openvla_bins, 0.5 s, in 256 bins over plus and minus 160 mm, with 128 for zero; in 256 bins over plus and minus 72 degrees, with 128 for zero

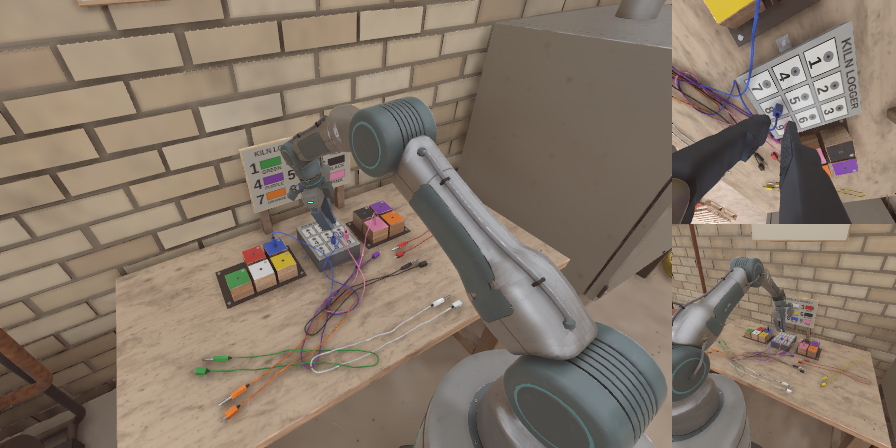R -18 -8 974, 31 73 61, 20 -67 71, 19. Base. Camera 760, -3 -77 -64

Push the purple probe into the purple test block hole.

137 125 119 119 102 81 53 128 128 128
